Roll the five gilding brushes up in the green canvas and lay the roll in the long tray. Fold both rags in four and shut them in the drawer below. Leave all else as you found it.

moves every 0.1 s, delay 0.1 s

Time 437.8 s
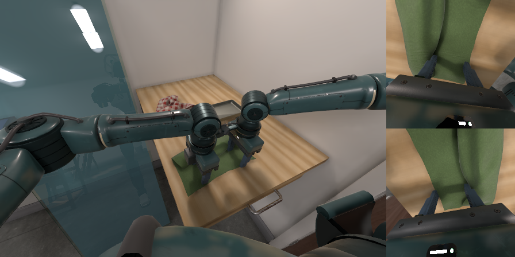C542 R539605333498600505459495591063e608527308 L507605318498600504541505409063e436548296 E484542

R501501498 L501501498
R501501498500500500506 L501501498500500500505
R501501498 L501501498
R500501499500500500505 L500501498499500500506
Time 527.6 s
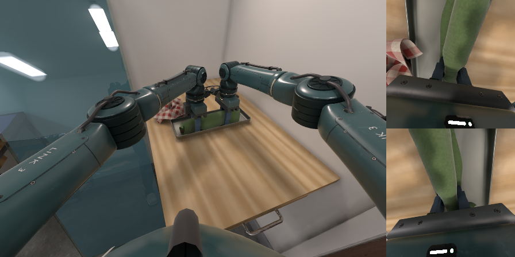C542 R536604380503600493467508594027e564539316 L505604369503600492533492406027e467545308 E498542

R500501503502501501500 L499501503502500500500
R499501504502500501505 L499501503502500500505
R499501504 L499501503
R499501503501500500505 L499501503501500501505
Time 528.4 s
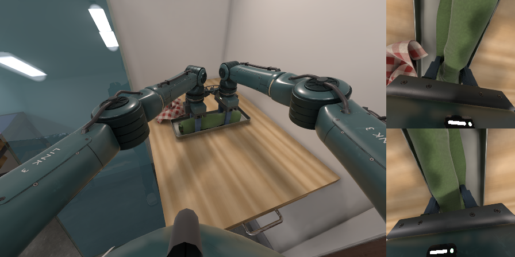C542 R535604383501600497467503594046e563539316 L504604371501600496533496406046e469545307 E498542

R499502504501500501500 L498501504
R499502504502500500504 L499502504501500501504
R499502504 L499502504501500501500
R499502503501500500503 L499502504501500501503
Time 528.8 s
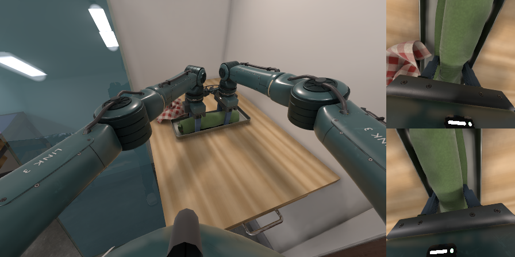C542 R535604384500600499467501594055e562540316 L503604373500600498533498406055e471545306 E498542

R498503503 L498502504501500500500
R498503503501500501500 L499502503501500500500
R499503503501500501500 L499502503501500500500
R499503503 L500502502501500501500
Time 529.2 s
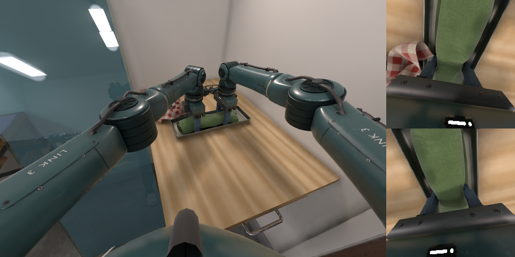C542 R534605386499600501467499594058e561540316 L503605375500600500533500406058e473545306 E498542

R499503502500500500500 L500502501
L500502501500500500500
R500503499500500500500
hold
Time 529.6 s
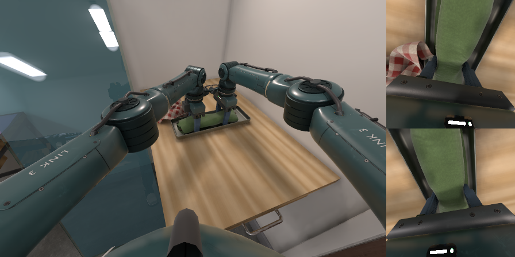C542 R534605386499600502467498594058e561540316 L503605375500600501533502406058e474545305 E498542

hold
R500502500 L500501499
R500499500 L500499499e492500504
R500496499499500500503 L500495499500500500503e489499505
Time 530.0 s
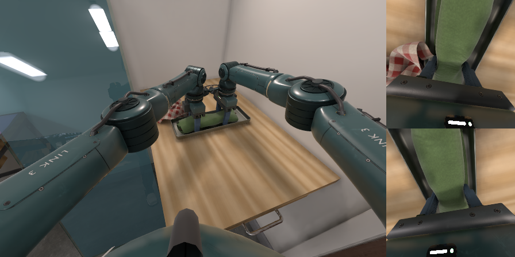C542 R534605386499600502467498594058e561540316 L503604375499600501533501406058e473545306 E498542

R500491499 L500491500e489496505
R501488499 L500487499e491494505
R501487499 L499487499e493494504
R500485500500500499500 L500486499e494492503
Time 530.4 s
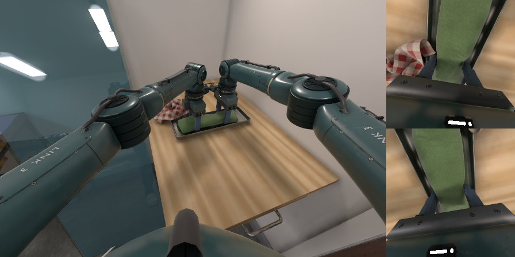C542 R534602386499600501467498594061e562538316 L503601375499600501533502406061e468544307 E498542

R500486499 L500487499e496493503
R500486499 L500486499e496493503
R502487499 L500487499e494494503
R502487499 L500487498
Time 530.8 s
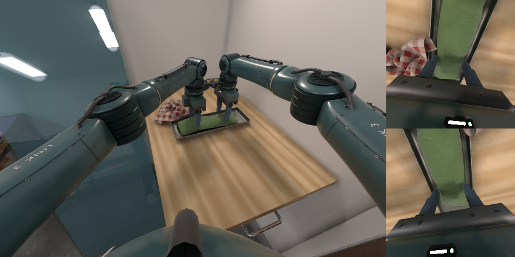C542 R535596385500600501467499594061e563535316 L503596374500600501533502406061e466541308 E498542

R503487498 L499487497
R502486498501500501500 L499486496
R503487497 L498487496501500500500
R504488498 L499488496
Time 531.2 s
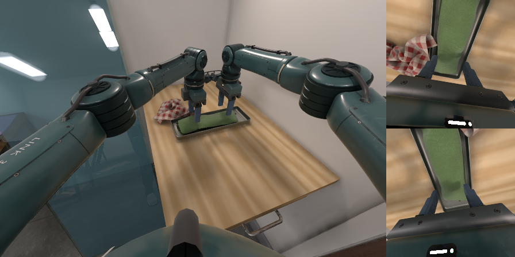C542 R536590384499600502467498594061e567531315 L502589373499600502533502406061e461538309 E498542

R503490498 L499490497
R502492499 L499493498500500501500
L500496499
R500499500
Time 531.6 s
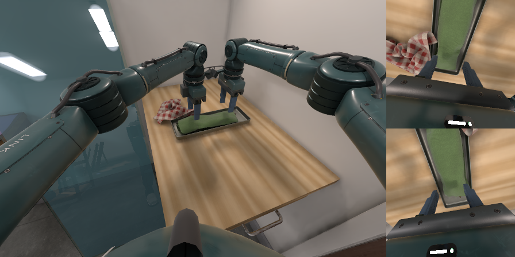C542 R537586384499600502467498594061e568530315 L502586372499600503533503406061e459537310 E498542

hold
hold
L495501500503500500500
L489501500507500501497e468498503
Re499497499 L481502500512501502500
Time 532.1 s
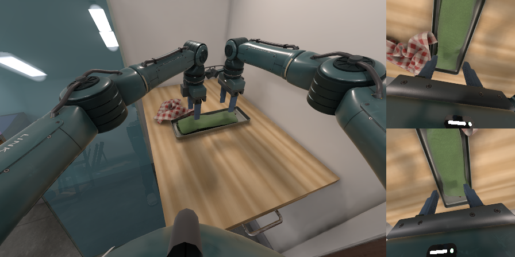C542 R537586384499600502467498594061e568530315 L501586372498600506533506406060e452536310 E498542

L477502499514501503497
R500499500501500500500 L475503498516501503500
L476503498516502502497
L476502498516502503500
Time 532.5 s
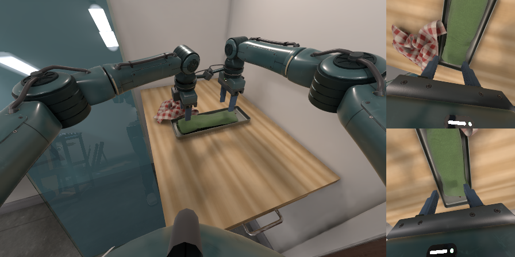C542 R537586384499600503467497594061e569528314 L491587371494596527531527409052e433535310 E498542

L475501498516501503497
L475502498516501503500
L475501498516502503497
L476501498516502503500
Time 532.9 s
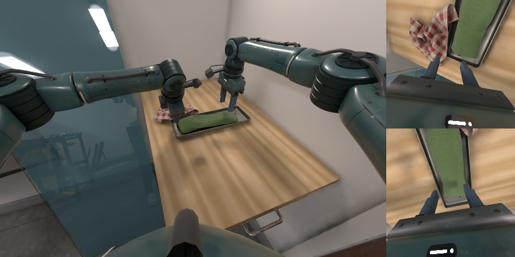C542 R537586384499600503467497594061e569528314 L481587370491587549528550418046e419535306 E498542

L476501498516501503497
L476501498516501503500
L476501498515501503500
L480500498513501502500
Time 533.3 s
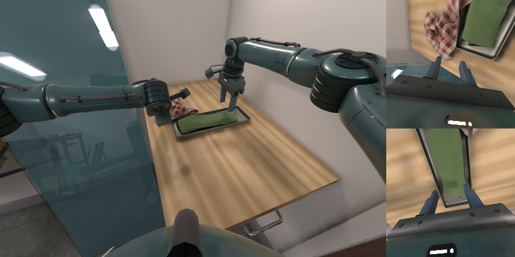C542 R537586384499600503467497594061e569528314 L471587370489572568524569431043e408537301 E498542

L486500498509501501500e486500492
L493500499505501501500
R500500500
hold
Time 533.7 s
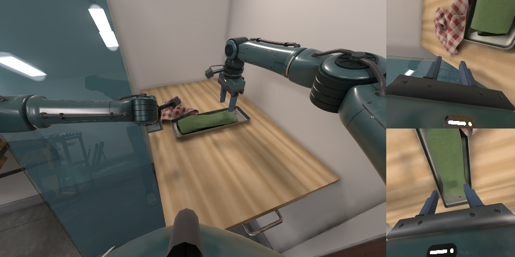C542 R537586384499600503467497594061e569528314 L466587369489563577521577440043e404537299 E498542

hold
L499502503497500498500
L497504505494501496500
L495506508490502493500
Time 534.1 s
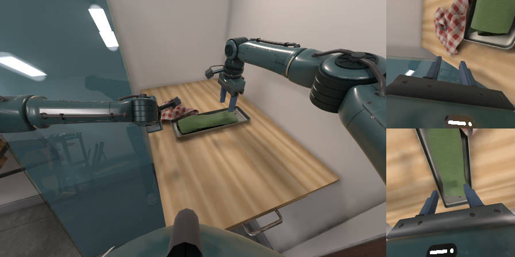C542 R537586384499600503467497594061e569528314 L466588370490566575523575437043e403537299 E498542

L494506510488503491500
L494506512487503490500
L493507512486503489500
L493506512486503489500
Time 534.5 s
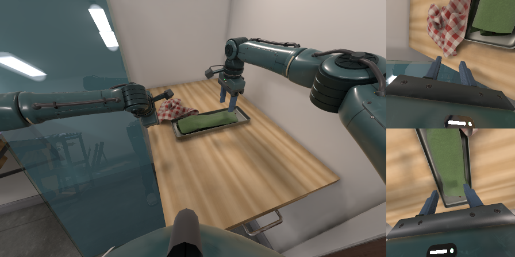C542 R537586384499600503467497594061e569528314 L463591374502578562529559425043e401538297 E498542

L494505511487503490500
L495505511487503490500
L495506511487503490500
L494506511487503490500
